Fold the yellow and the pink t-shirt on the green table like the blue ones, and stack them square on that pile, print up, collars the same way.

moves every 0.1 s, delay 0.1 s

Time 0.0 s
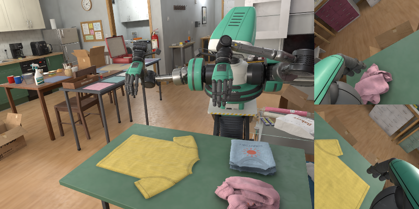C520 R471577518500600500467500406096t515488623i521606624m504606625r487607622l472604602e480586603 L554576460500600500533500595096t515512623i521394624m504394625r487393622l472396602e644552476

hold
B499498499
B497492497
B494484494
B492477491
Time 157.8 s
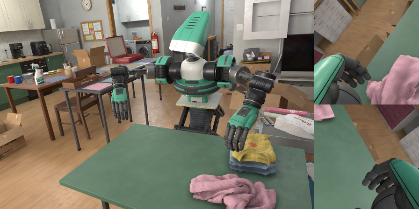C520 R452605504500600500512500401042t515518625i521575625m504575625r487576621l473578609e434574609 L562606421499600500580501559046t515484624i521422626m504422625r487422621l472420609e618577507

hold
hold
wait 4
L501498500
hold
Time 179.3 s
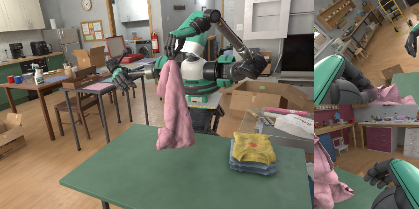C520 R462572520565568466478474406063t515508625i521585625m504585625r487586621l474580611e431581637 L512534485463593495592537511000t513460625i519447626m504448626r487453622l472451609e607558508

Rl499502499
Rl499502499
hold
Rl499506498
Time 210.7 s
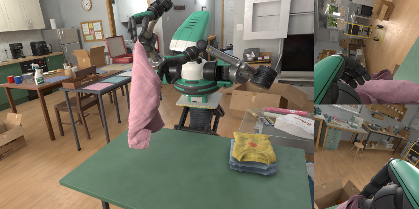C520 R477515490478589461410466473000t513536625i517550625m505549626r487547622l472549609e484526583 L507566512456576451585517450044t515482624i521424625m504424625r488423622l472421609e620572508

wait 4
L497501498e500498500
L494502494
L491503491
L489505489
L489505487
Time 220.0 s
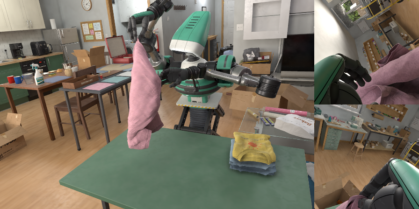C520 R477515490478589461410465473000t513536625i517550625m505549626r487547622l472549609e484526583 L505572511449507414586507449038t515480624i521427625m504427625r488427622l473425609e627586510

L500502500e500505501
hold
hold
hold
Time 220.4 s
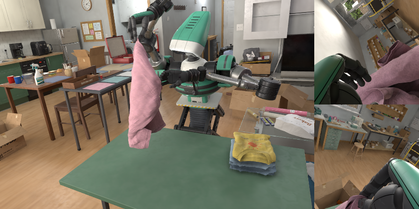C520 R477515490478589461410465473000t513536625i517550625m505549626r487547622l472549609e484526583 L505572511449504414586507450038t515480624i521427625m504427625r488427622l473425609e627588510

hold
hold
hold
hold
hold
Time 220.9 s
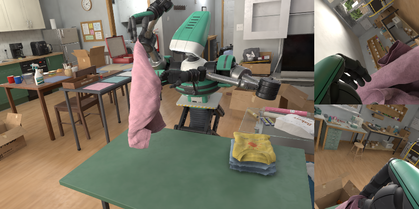C520 R477515490478589461410466473000t513536625i517550625m505549626r487547622l472549609e484526583 L505573511449504414586507450038t515480624i521427625m504427625r488427622l473425609e627588510

hold
hold
hold
hold
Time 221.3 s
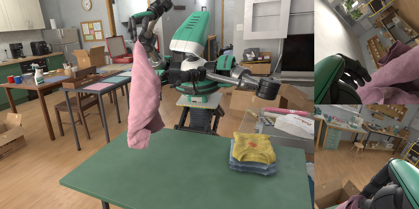C520 R477515490478589461410466473000t513536625i517550625m505549626r487547622l472549609e484526583 L505573511449504414586507450038t515480624i521427625m504427625r488427622l473425609e627588510

hold
hold
hold
hold
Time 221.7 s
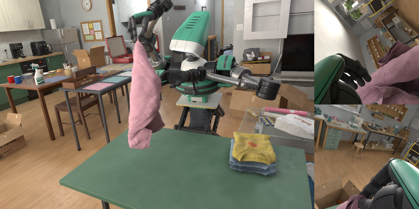C520 R477515490478589461410466473000t513536625i517550625m505549626r487547622l472549609e484526583 L505573511449504414586507450038t515480624i521427625m504427625r488427622l473425609e627588510

hold
L500499499502500504500t500498500i500502500m500502500r500502500l500502500
L500499497504500508500t500495500i500505500m500505500r500506500l500505500
L500499494506499511500l500505500
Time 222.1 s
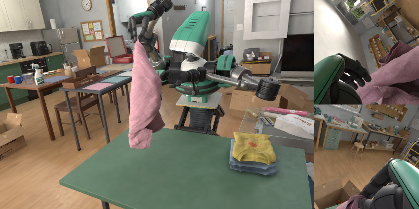C520 R477515490478589461410466473000t513536625i517550625m505549626r487547622l472549609e484526583 L505572510449504414586513450034t515478624i521429625m504429625r488429622l473427609e628590511

L499499492508499514500t500496500i500505500m500505500r500506500l500505500
L498499492508499515500t500496500i500505500m500504500l500504500
L498499491508499515500t500496500
L497499491508499516500t500496499
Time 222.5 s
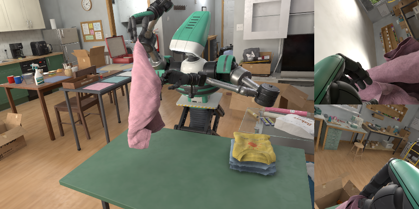C520 R477515490478589461410466473000t513536625i517550625m505549626r487547622l472549609e484526583 L504572506450504414581537454023t515473624i521435625m504435625r488435622l472432609e627599513

L497500490508499515500t500499500
L496500490505500510500t500496499i500503499m500502499
L496500490502500505500t500491498i500506499m500503499
L495500489t499500500i500499500m499500500
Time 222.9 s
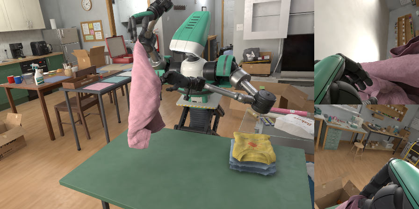C520 R477515490478589461410466473000t513536625i517550625m505549626r487547622l472549609e484526583 L503572502449503414574553458016t516468623i521438625m504436625r488435622l472432609e625607515

L494500489m500499501
L492500488e495497497
L492501489t500503501
L494501491
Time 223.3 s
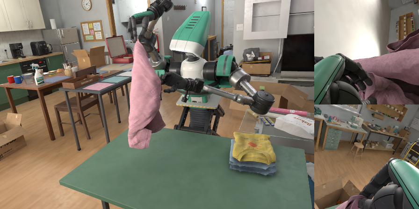C520 R477515490478589461410465473000t513536625i517550625m505549626r487547622l472549609e484526583 L500572497449503414574553459020t515470624i521435625m504435626r488435622l472433609e623606514

L496501494
L498500497
hold
hold
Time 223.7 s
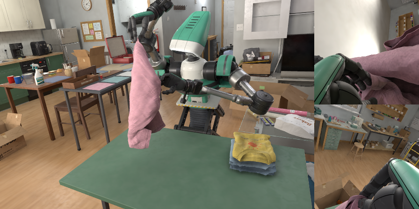C520 R477515490478589461410466473000t513536625i517550625m505549626r487547622l472549609e484526583 L498573495449503414574553458021t515471624i521435625m504435626r488435622l472433609e622607514

hold
hold
hold
hold
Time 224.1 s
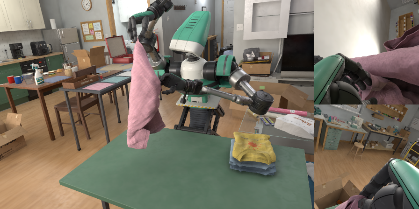C520 R477515490478589461410466473000t513536625i517550625m505549626r487547622l472549609e484526583 L498573495449503414574553458021t515471624i521435625m504435626r488435622l472433609e622607514

hold
hold
hold
hold
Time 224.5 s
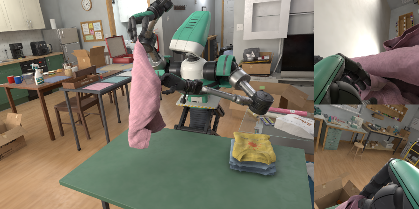C520 R477515490478589461410466473000t513536625i517550625m505549626r487547622l472549609e484526583 L498573495449503414574553458021t515471624i521435625m504435626r488435622l472433609e622607514

hold
hold
hold
hold
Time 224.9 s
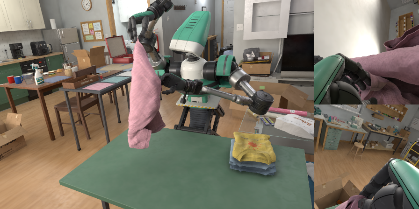C520 R477515490478589461410466473000t513536625i517550625m505549626r487547622l472549609e484526583 L498573495449503414574553458021t515471624i521435625m504435626r488435622l472433609e622607514

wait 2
L500500500t500498500i500501500m500502500r500502500l500501500
L499501499t500495500i500504500m500506500r500506500l500505500
L498502498t500495500
L499502499t500495500i500505500m500506500r500506500l500505500
L499502499t500495500i500505500m500506500r500506500l500505500
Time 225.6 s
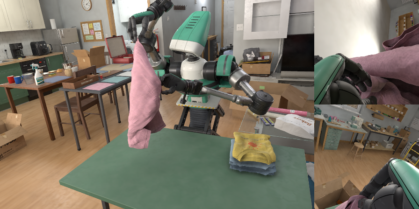C520 R477515490478589461410466473000t513536625i517550625m505549626r487547622l472549609e484526583 L498573494450503414574553459012t515467624i521439625m504441626r488440622l472437609e621607514

L500500500t500495500i500505500m500506500r500506500l500505500
Lt500495500i500505500m500506500r500506500l500505500
Lt500495500i500505500m500506500r500506500l500505500
Lt500495500i500505500m500506500r500506500l500505500
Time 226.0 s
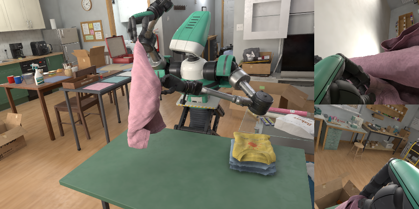C520 R477515490478589461410466473000t513536625i517550625m505549626r487547622l472549609e484526583 L498574494449503414574553458000t515461625i521444626m504448626r488447622l472443609e621607514

L500500500t500494500i500506500m500505499r500505499l500505500
Lt500493499i500506499l501505500
Lt500495499l501504500
Lt501487495i499508497m500505497
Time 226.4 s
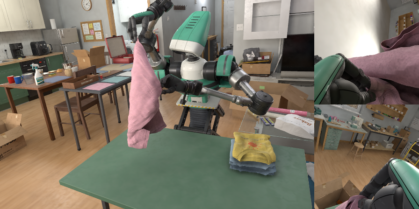C520 R477515490478589461410466473000t513536625i517550625m505549626r487547622l472549609e484526583 L498574494449503414574553458000t515461626i521447627m504450627r487453621l472449609e621607514

Lt502478491i499512495m501508496
Lt503472488i498515494m501509496
hold
hold
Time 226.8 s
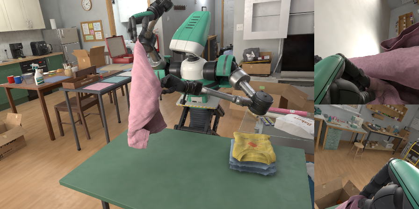C520 R477515490478589461410466473000t513536625i517550625m505549626r487547622l472549609e484526583 L498574494449503414574553459000t515460625i520447626m504453626r487453621l473451609e621607514

hold
hold
hold
hold
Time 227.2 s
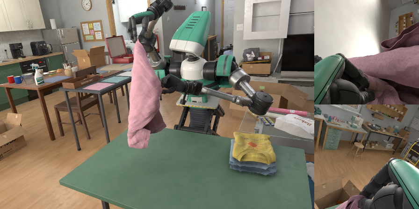C520 R477515490478589461410466473000t513536625i517550625m505549626r487547622l472549609e484526583 L498574494449503414574553459000t514460625i519447626m504454625r487453621l473451609e621607514

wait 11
R497500506500497500500 L505494500503501498500
R494500513499494501500 L511487500506501497500
R491500519499491502500 L515480499509502495500
R490501523499489502500 L517477499511502494500
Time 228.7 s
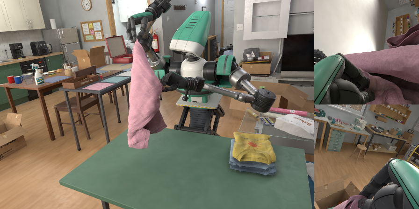C520 R475515494479588458413464466000t513536625i517550625m505549626r487547622l472549609e475526589 L502570494448512415576553461000t514460625i519447626m504453626r487453621l473451609e626600513

R490503523499488502500 L519475499512503494500
R491504523499488502500 L518476499512503494500
R492504522499488502500 L517475499512503493500
R492504522499488502500 L515475500512502493500
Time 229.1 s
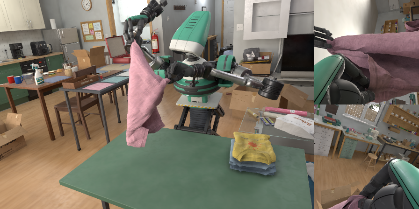C520 R471516503484587453422460452000t513536625i517550625m505549626r487547622l472549609e459529600 L509560493447531421579551467000t514459625i519446626m504453626r487453621l473451609e633585513

R492504521499488503500e474511527 L514474501512501495500
R493504520499487503500 L512475502512501496500
R493505520499487502500 L511474502512500496500e501477501
R493506520499487502500 L511473502512499496500e499479500
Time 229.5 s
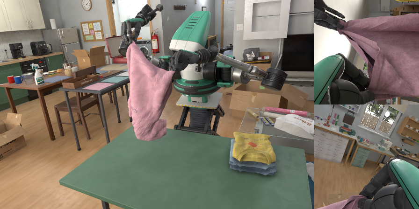C520 R469519512489585449434456440000t513536625i517550625m505549626r487547622l472549609e449535611 L515550494449548428583550475000t514459625i519446626m504453626r487453621l473451609e635575513

R494507520499487502500 L510473502512499497500
R494508519499486502500 L510474502512499497500
R494509518499486502500 L509473501512499497500
R495510518499487502500 L508473502512499497500
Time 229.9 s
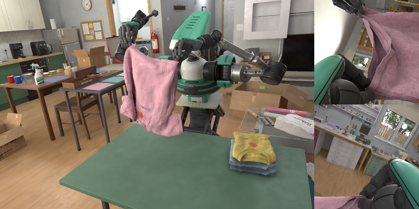C520 R466522520496584446449452429000t513536625i517550625m505549626r487547622l472549609e440543621 L519539495453562437585550485000t514459625i519446627m504453626r487453621l473451609e632568512

R495511518499487502500 L508472503512499497500
R496510517499487502500 L507473503511499497500
R497508513500490501500 L505478503509499497500
R498506508500493501500 L502486502506500498500
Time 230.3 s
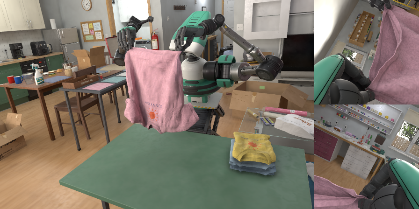C520 R465526527503583445463450422000t513536625i517550625m505549626r487547622l472549609e436552629 L522529497457573447588547494000t514459625i519446627m504453626r487453621l473451609e626561511

R500503504 L501493500
hold
hold
hold
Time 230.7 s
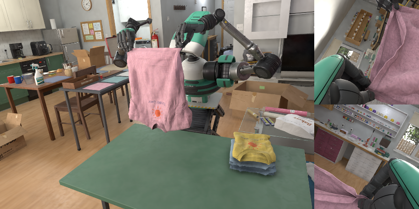C520 R465527528505583445466450421000t513536625i517550625m505549626r487547622l472549609e435553631 L522527497457575449588547495000t514459625i519446627m504453626r487453621l473451609e624560511

hold
hold
hold
hold
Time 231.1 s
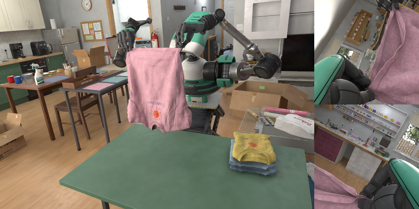C520 R465527528505583445466450421000t513536625i517550625m505549626r487547622l472549609e435553631 L522527497457575449588547495000t514459625i519446627m504453626r487453621l473451609e624560511

hold
hold
hold
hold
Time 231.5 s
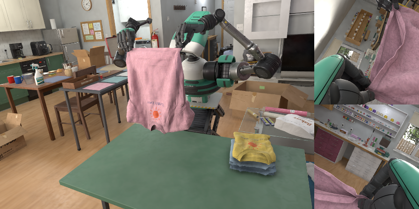C520 R465527528505583445466450421000t513536625i517550625m505549626r487547622l472549609e435553631 L522527497457575449588547495000t514459625i519446627m504453626r487453621l473451609e624560511

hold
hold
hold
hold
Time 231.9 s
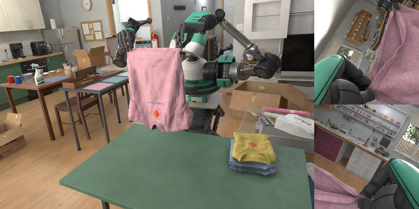C520 R465527528505583445466450421000t513536625i517550625m505549626r487547622l472549609e435553631 L522527497457575449588547495000t514459625i519446627m504453626r487453621l473451609e624560511

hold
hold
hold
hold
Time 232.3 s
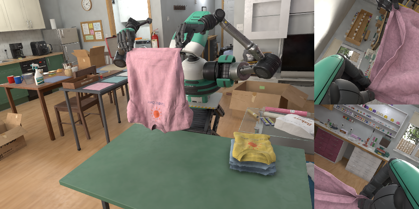C520 R465527528505583445466450421000t513536625i517550625m505549626r487547622l472549609e435553631 L522527497457575449588547495000t514459625i519446627m504453626r487453621l473451609e624560511

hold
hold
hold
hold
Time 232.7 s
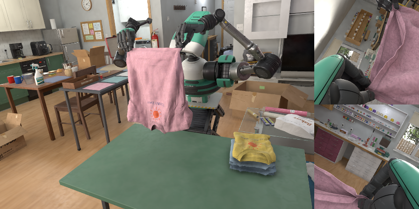C520 R465527528505583445466450421000t513536625i517550625m505549626r487547622l472549609e435553631 L522527497457575449588547495000t514459625i519446627m504453626r487453621l473451609e624560511

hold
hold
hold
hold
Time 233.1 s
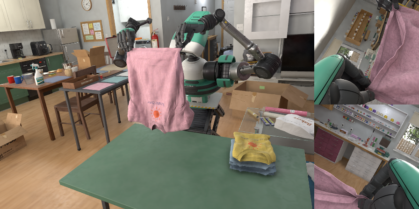C520 R465527528505583445466450421000t513536625i517550625m505549626r487547622l472549609e435553631 L522527497457575449588547495000t514459625i519446627m504453626r487453621l473451609e624560511

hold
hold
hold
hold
